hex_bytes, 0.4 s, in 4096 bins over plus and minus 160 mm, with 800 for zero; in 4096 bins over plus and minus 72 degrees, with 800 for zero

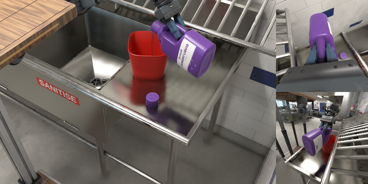R 165 714 1018, 51 67 -53, -72 0 -69, 29. Camera 1891, 0 72 70, 100 1 0

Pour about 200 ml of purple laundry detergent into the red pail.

7FD8007FB800800800FFA
